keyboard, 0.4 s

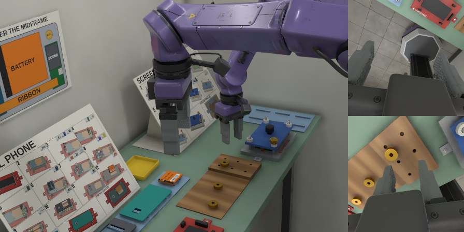R 131 693 1279, 0 100 0, 84 0 54, 38. L -23 408 778, 0 100 0, 21 0 98, 94. Base. Camera 803, -3 43 90, 100 7 0

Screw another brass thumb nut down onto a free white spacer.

R> a13 f32 s8
